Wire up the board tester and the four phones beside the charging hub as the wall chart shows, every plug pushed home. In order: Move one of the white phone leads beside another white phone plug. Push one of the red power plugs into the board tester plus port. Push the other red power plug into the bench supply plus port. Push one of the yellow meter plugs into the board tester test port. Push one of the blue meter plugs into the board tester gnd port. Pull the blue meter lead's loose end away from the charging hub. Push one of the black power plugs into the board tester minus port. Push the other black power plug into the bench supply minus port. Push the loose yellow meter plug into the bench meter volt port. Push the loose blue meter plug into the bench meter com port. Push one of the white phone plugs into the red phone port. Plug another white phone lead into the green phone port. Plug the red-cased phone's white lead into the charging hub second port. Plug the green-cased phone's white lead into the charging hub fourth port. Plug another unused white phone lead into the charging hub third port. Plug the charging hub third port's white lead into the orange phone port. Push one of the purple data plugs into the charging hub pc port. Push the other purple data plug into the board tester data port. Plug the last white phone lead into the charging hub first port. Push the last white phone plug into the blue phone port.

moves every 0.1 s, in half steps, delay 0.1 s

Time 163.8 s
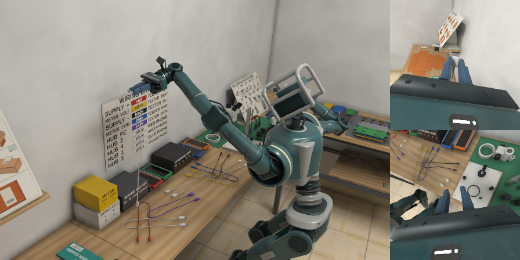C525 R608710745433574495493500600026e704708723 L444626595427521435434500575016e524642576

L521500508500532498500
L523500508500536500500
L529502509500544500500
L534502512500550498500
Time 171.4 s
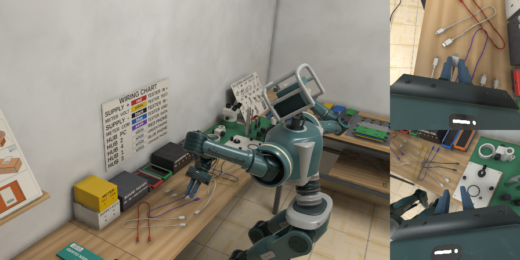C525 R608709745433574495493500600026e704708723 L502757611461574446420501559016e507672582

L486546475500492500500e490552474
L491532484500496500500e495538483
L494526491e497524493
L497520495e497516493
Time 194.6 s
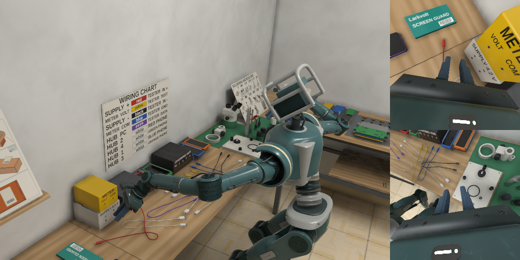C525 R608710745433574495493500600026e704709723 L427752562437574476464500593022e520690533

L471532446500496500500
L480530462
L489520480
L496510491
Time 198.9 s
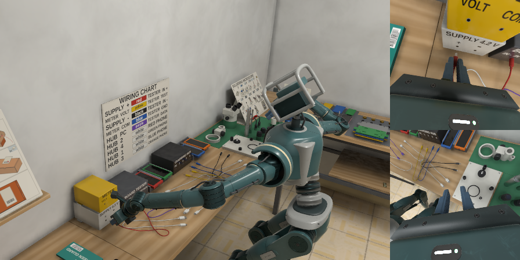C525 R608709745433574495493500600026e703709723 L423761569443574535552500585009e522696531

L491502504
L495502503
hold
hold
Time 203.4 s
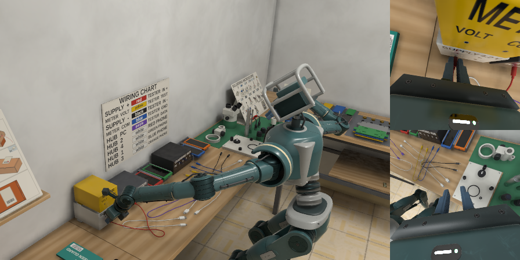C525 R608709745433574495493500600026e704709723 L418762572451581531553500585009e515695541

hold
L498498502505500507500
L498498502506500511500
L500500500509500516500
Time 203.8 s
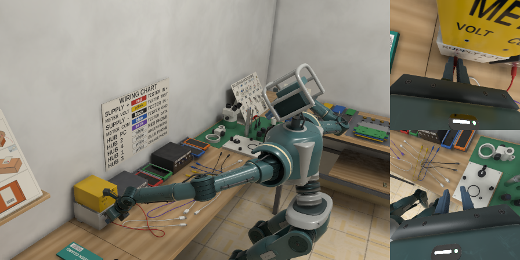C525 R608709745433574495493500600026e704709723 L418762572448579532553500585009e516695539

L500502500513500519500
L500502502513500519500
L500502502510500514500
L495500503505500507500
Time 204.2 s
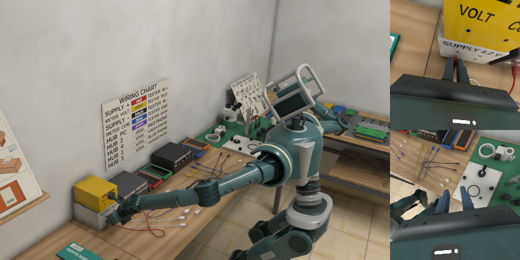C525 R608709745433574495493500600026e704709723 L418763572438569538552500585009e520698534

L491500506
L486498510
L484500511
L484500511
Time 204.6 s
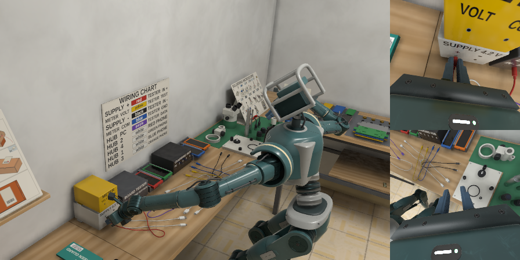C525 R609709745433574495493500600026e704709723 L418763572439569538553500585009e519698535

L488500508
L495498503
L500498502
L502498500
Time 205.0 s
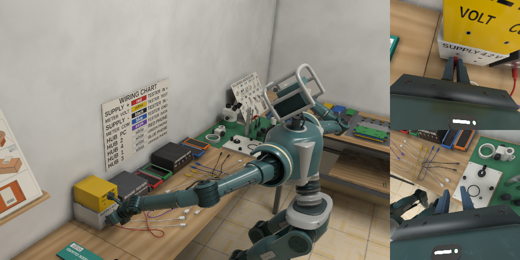C525 R608710745433574495493500600026e704709723 L417763573438568538553500585009e519698536

L507498497502500502500
hold
hold
hold
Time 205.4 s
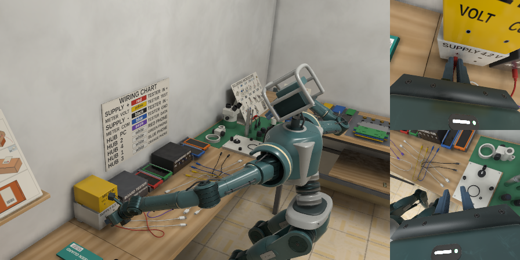C525 R608710745433574495493500600026e704709723 L417763573437567539552500585009e519698535

L506498499500500500510
hold
hold
hold
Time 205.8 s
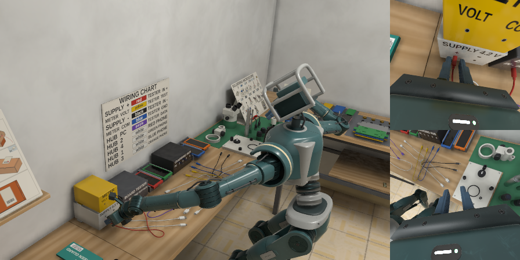C525 R608709745433574495493500600026e704709723 L418762573437567539552500585019e520698534

L502496498
L505482495
L514470488497500495500
L530462481494500491500
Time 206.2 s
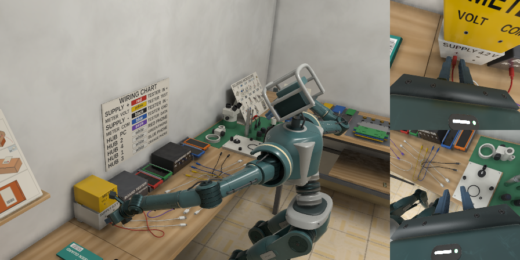C525 R608710745433574495493500600026e704709723 L419759572438568538552500585019e521696532

L533462477492500488500
L528472481494500489500
L518484489
L507492495498500498500
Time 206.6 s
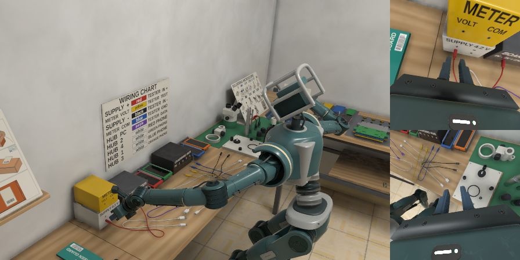C525 R608710745433574495493500600026e704709723 L425753568442574535552500585019e525694528

hold
hold
hold
L508500510
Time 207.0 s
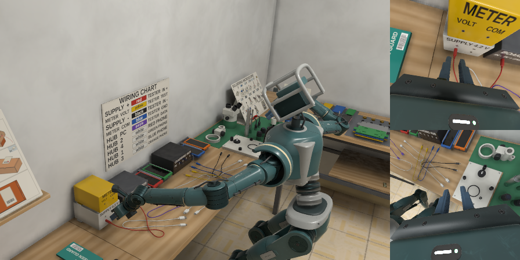C525 R608710745433574495493500600026e704709723 L425753568443574535552500585019e526693527

L518500524
L533498542500498500500
L546498559500496500500
L561496578500496500500
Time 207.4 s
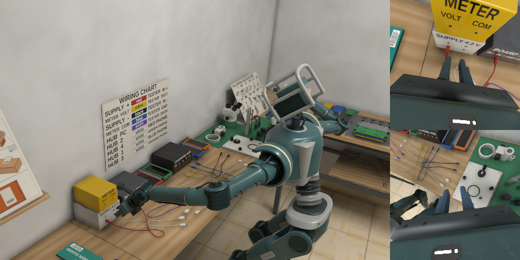C525 R608710745433574495493500600026e704709723 L430752574442574534551500586019e527693525

L571498590500496500500
L573496594500494500500
L573496594e487490514
L574496597500496500500e480486523
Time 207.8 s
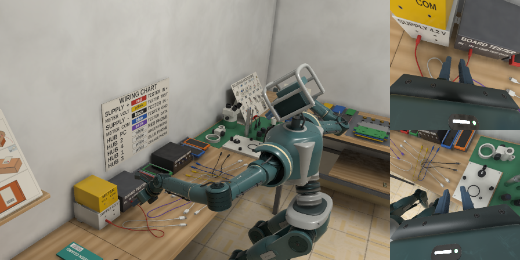C525 R608709745433574495493500600026e704709723 L445752594441574532549501587019e529693524

L574496597502494500500
L574496595
L573496594500496498500
L574498595500494498500e451484568
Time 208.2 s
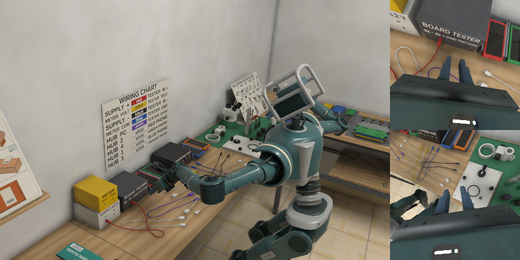C525 R608709745433574495493500600026e704709723 L461751615440574531546500589019e523691530

L573498594500494500500e449480578
L573496594500496500500e452486587
L574496597500496500500e454492597
L574496597500496500500e460492611
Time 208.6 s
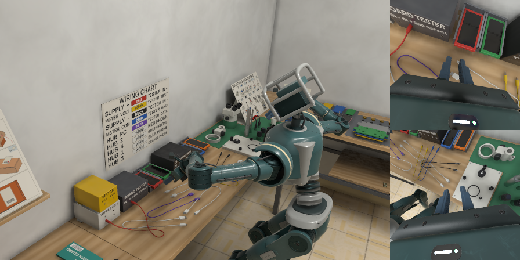C525 R608710745433574495493500600026e704708722 L477750636439574528543500591019e512688546

L574496597500494500500e466492620
L575500593500494500500e476498622
L574504595502496500500e486504623
L566512585500496500500e497510617
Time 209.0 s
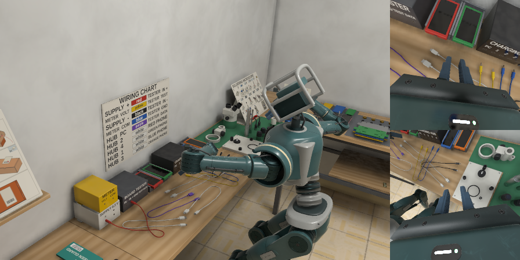C525 R608710745433574495493500600026e703709723 L493750657438574526539500592019e504687572

L560518576e507514609
L551528566e510524589
L543534556502500498500e513526573
L530532538
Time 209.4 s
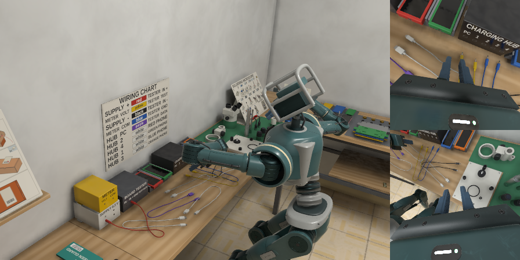C525 R608709745433574495493500600026e703709723 L505755673438574524537501593019e505690595

L517522519
L506512509
hold
hold
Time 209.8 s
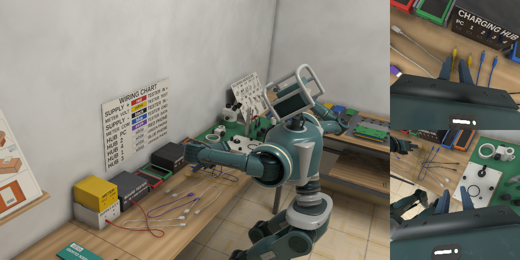C525 R608709745433574495493500600026e703709723 L508759678438574525537500593019e507694603

hold
L500500500
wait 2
L493508503
L482516507
L472528511
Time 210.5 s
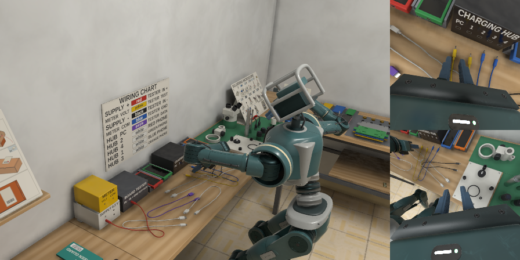C525 R608710745433574495493500600026e703709723 L507760678438575525537500593019e507694603

L465534514500498502500
L472534511
L482530507
L491524504
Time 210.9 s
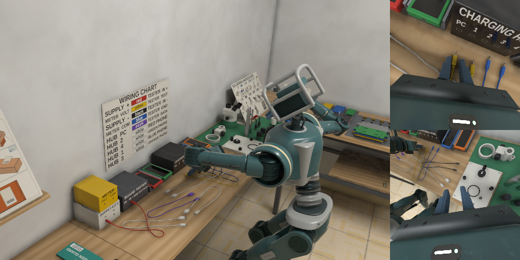C525 R608710745433574495493500600026e703709723 L501767680437574524536500593019e507698604

L495520503
L498510502
L498506500
hold
L498506500500500498481
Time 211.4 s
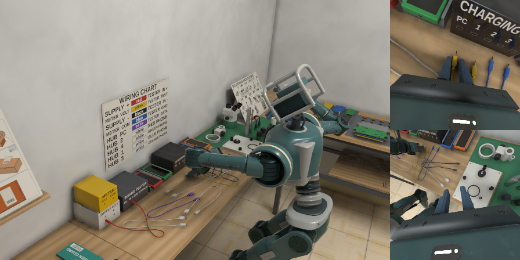C525 R608709745433574495493500600026e703709723 L500770681437574525536500593019e507700604

hold
hold
hold
L498506500498500500500
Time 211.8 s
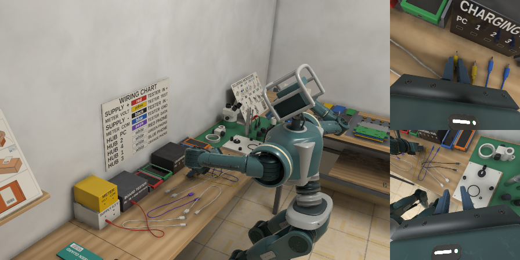C525 R608710745433574495493500600026e703709723 L500770681438574525537499593010e507700604

hold
hold
hold
L498500500
L498492500
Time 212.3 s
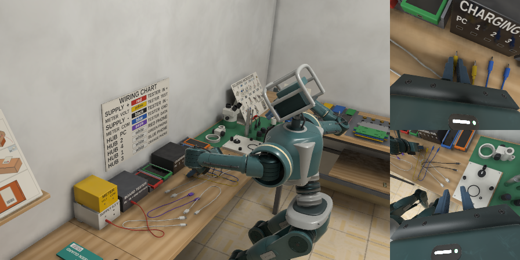C525 R608709745433574495493500600026e703709723 L500770681438574525537500593010e507700604

L502478500500502500500e498482498
L510466502500508500500e498472498
L518458503500514500500
L521452506500518500500
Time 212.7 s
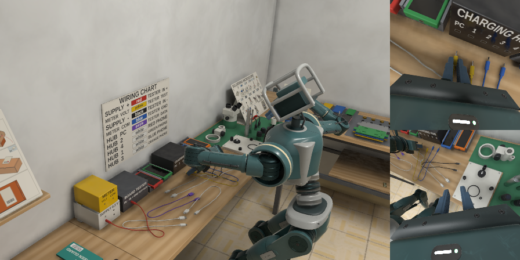C525 R608709745433574495493500600026e704708723 L501766681438574526539500592010e507697603

L525446507500518500500
L530440505500518500500
L535432506502520500500
L543422510502524500500e501448484
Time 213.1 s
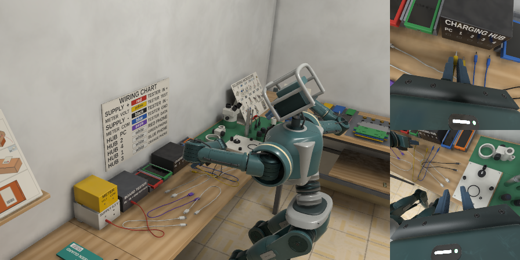C525 R608710745433574495493500600026e704708722 L506754682442574534551500586010e506690600

L551414511502530502500
L557412512502532502500
L561410511502532502500
L565410512502532500500e512446490
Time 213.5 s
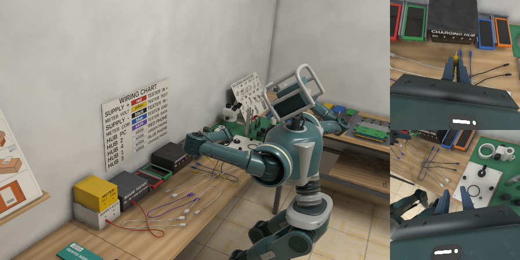C525 R608709745433574495493500600026e703709723 L519733685451573549570500571010e507677596

L565410514504532501500
L563410513506530503500
L559408513508528503500
L555404512509526506500
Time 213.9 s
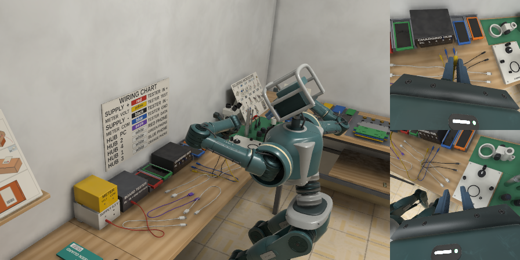C525 R608710745433574495493500600026e704709723 L531716687461570559583499555010e509669594

L547404512511520506500e516456489
L539402511513516506500e518456489
L530400512513514506500e515464486
L523398510515514505500e513472484
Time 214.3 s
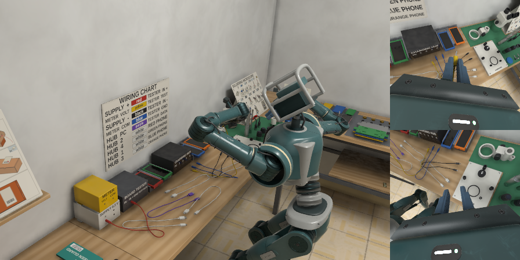C525 R608709745433574495493500600026e703709723 L543692690469562572592500540010e513658592

L515396509517512505500e511474482
L506390509519510507500e511476482
L499388508521506508500e513478482
L493388507523502508500e513478484
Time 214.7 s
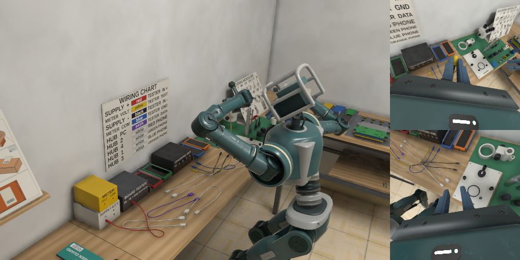C525 R608709745433574495493500600026e704709723 L545672692472553580595500533010e515654589

L489390506523500508500e511480486
L487398506521500506500e510484490
L485412505519500505500e508488491
L487424504517500505500
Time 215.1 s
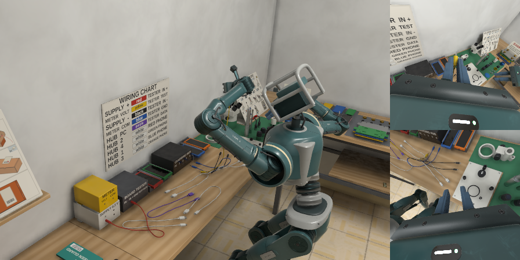C525 R608710745433574495493500600026e704709723 L543648693471538588595500532010e518649586

L487434502515500505500
L489442502511500504500
L491446503511500504500
L493454503509500504500
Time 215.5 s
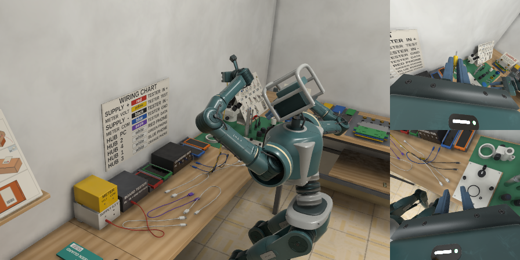C525 R608710745433574495493500600026e704709723 L541633693470527591595500531010e519648585

L496468501508500501500
L496480501506500501500
hold
L498496500
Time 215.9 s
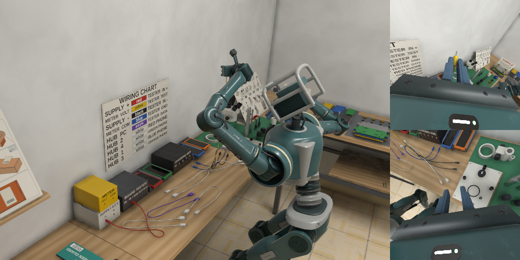C525 R608710745433574495493500600026e704709723 L540626693469521593595500531010e520647586

L500500500
hold
hold
L500500500
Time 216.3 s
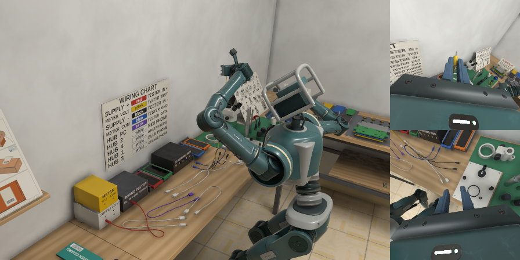C525 R608710745433574495493500600026e704709723 L539625693469520593595500531010e520647586

hold
hold
hold
hold
hold
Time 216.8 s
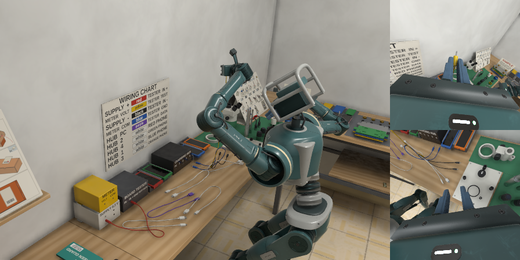C525 R608710745433574495493500600026e704709723 L539626693469521593595500531010e520647586

L500496500
L500490502
L500482502
L502478502
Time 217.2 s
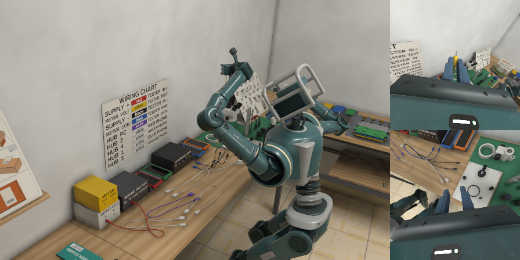C525 R608710745433574495493500600026e704709723 L539623694469521593595500531010e521646586

L502478502
L501476504
L501470504
L501466504
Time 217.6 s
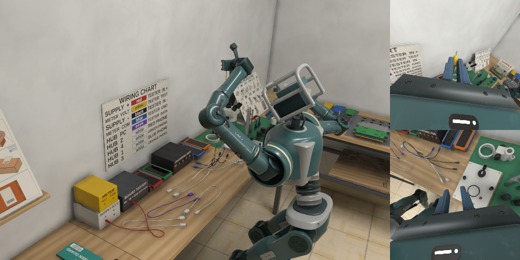C525 R608710745433574495493500600026e704709723 L539619694469521593595500531010e522645588

L501466504
L499468506
L499470504
L501474504
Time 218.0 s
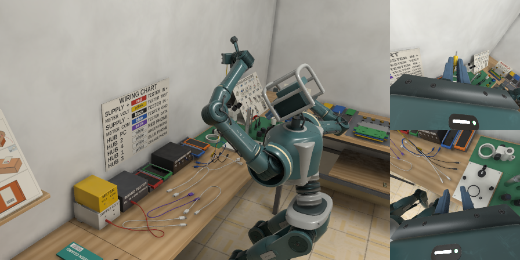C525 R608710745433574495493500600026e704709723 L539612695469521593595500531010e525642590

L501476504
L500478502
L500482502
L500486502e512490500
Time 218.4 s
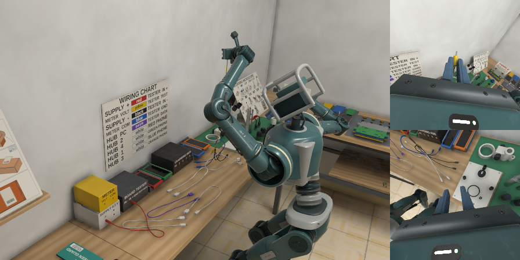C525 R608710745433574495493500600026e704709723 L540606696469521593595500531010e527640592

Le509492497
hold
hold
hold
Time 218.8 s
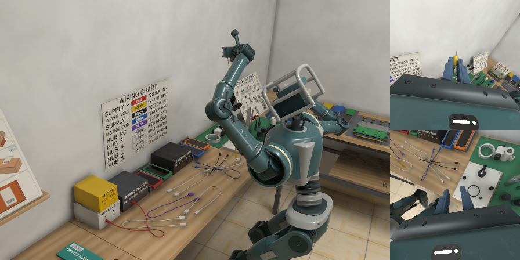C525 R608709745433574495493500600026e703709723 L540606696469520593595500531010e528639592

L500500500
hold
hold
hold
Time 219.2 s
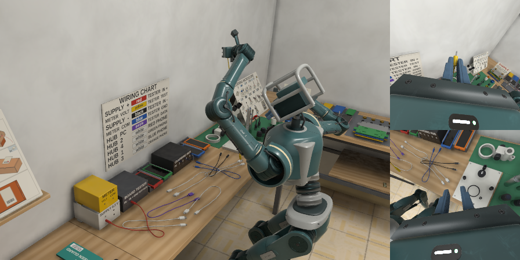C525 R608710745433574495493500600026e703709723 L540606696469520593595500531010e528639592

hold
hold
hold
hold
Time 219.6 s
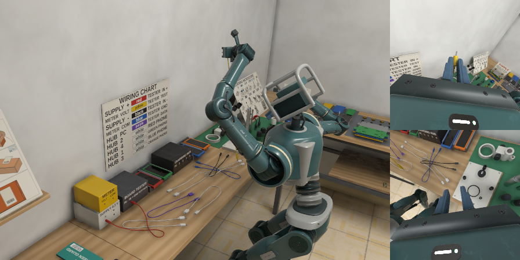C525 R608710745433574495493500600026e703709723 L540606696469520593595500531010e528639592

hold
hold
hold
hold
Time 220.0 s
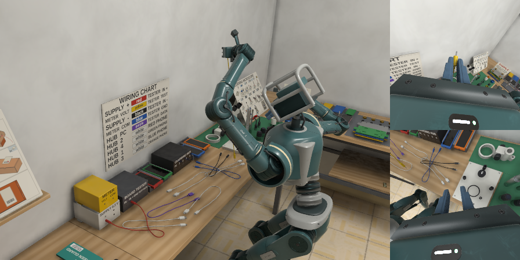C525 R608710745433574495493500600026e703709723 L540606696469520593595500531010e528639592

hold
hold
hold
hold
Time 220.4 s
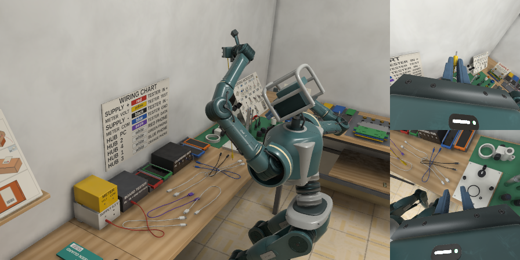C525 R608710745433574495493500600026e703709723 L540606696469520593595500531010e528639592

hold
hold
hold
hold
